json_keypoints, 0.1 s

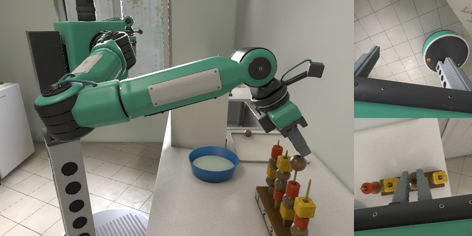R 243 -837 1162, 46 -34 -82, -58 -81 1, 13. L 442 514 1217, 0 0 -100, 0 -100 0, 110. Base. Camera -229 -1082 1409, 51 78 -36, 84 -55 -1
{"right": {"points": [187.7, -796.8, 1260.1, 253.1, -824.1, 1161.8, 233.9, -850.9, 1162.0]}, "left": {"points": [442.1, 513.6, 1337.4, 442.0, 448.5, 1217.5, 441.9, 578.5, 1217.4]}, "base": [0.0, 0.0, 0.000]}

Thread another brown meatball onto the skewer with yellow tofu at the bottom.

{"right": {"points": [187.7, -796.8, 1259.1, 253.3, -824.0, 1161.0, 234.0, -850.9, 1161.1]}, "left": {"points": [442.0, 513.8, 1337.3, 442.0, 448.7, 1217.4, 441.9, 578.7, 1217.3]}, "base": [0.1, 0.1, 0.000]}
